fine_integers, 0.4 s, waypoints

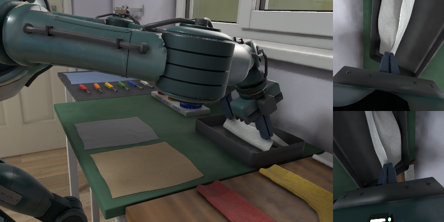R 618 -209 55, 46 1 -89, 88 6 46, 2. L 610 -68 58, 47 3 -88, -88 -5 -47, 3. Base. Camera 130 -728 327, 37 87 -32, 92 -38 3
61825,-20902,5489,18850,20175,4750,220,60992,-6835,5823,-19972,18856,-4728,278,0,0,0

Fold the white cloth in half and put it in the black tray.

59865,-21005,3642,18843,20192,4745,378,59048,-6991,4042,-19988,18865,-4717,318,1,7,3
